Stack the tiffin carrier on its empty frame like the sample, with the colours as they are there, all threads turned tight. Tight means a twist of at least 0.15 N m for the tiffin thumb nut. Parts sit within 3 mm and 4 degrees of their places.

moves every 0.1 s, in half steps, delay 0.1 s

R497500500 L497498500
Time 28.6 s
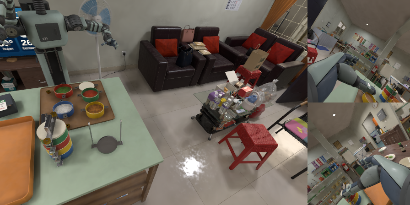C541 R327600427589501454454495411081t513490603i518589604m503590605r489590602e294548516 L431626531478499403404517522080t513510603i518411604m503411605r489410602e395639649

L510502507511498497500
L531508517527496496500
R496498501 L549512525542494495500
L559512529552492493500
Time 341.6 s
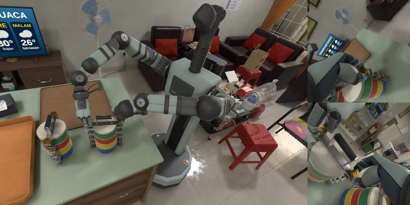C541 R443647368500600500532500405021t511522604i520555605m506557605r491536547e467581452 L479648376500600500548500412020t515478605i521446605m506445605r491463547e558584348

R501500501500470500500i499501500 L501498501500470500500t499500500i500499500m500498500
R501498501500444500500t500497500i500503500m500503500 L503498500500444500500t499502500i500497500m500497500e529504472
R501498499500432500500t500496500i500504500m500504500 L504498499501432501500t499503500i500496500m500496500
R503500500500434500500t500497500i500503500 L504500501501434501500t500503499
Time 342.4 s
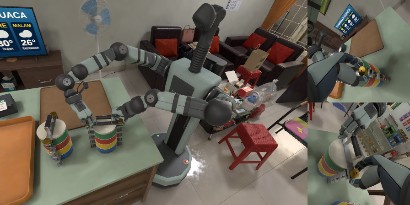C541 R443647368500600500577500436030t511518604i520560605m506561606r492534551e467590440 L479648376500600501587501450029t513482604i520440605m506440605r491465550e565583343

Rt501501500i500499500m499498499r500500505 Lt499498500i500502500m500501500r500502505
Rt501504500i500496500m499494499r500500503 L504500499t500495500i500505500m500505500
R504496501m500495500 L504500496499500499500i500505500
Rt500504500i500496500m500496500 Lt500496500i500505500m500505500
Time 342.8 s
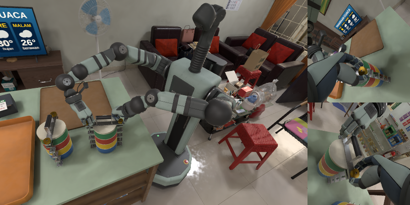C541 R443647368500600500577500436023t513521604i520557605m505557605r492534555e467590440 L479648376500600500587500450022t513478604i520443606m506443605r491467555e566583343

Rt500503500i500496500m500496500 Lt500496500i500501500m499500500
Rt500503500i500501500m500501500 Lt501490497i499506498m499505498r500500499
Rt500504499i500497499m500497499 Lt502478492i498512496m499511495r500500498
Rt502516495i499491497m500492496r500500498 Lt503473488i498516494m500514494r500500497
R504498501500504500500t503527489i498485495m499486494 L503498500500504500500t503475490i498515495m500512495
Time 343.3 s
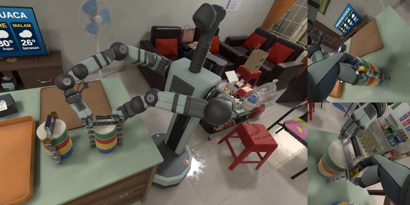C541 R443647368500600500576500435020t513523604i520556605m505556605r492534555e467590440 L480648376501600500587500450017t513475604i520444605m505445604r491467554e565583343

R504498501500518500500t503529487i498484494m499485493r500500497 L501498501499518501500i498515495m500513495r500500498
R504498501500532500500 L503498503499532501500t503476490m499512495r500500498
R506498503501538501500t505527488i497485495m500486494r500500498 L504498501500540500500t501478491i497514496m500510496r500500498
R504498501501538501500t506526489i497486496m500487495r500500498 L504498501500540500500t500480492i498513496m500508496r500500498
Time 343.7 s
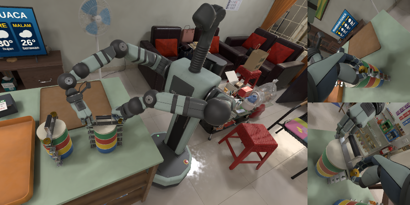C541 R443647368501600501567500426016t510525603i521554605m504554604r492534552e467587443 L479648376500600499579500439016t515475604i521445605m505447605r491466552e565583343

R504498501499538501500t508524490i497488496r500500498 L506498503500538500500t498482493i498512496m500507497r500499498
R504498501499536501500t508522492i498489497m500489496r500500498 L506498503500538500500t497484494r500499498
R504498501500532500500t509519493i498491497m500490496r500500498 L504498504500534500500t497485495m501506498r500499498
R503498500501526501500t509517494i498492497m500491496r500501498 L504498501500526500500t496485495i499512497m501506498
